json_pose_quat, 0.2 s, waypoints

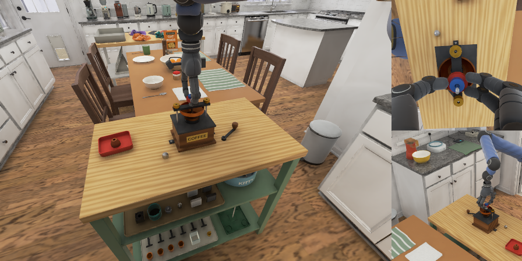R 761 -18 192, 0 0 -100, 98 17 0, 31, tips 0 -28 158, 15 26 160, -15 26 160. Base. Head -3 38. Camera 142 -7 526, 79 -3 -62, -4 -100 0
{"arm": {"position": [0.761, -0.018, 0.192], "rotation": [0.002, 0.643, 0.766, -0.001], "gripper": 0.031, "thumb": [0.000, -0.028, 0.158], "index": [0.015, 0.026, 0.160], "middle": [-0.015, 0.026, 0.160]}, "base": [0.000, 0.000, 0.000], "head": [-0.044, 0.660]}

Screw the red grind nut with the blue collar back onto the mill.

{"arm": {"position": [0.761, -0.018, 0.190], "rotation": [-0.002, 0.629, 0.777, -0.003], "gripper": 0.016, "thumb": [0.000, -0.024, 0.157], "index": [0.015, 0.022, 0.159], "middle": [-0.015, 0.023, 0.159]}, "head": [-0.041, 0.661]}
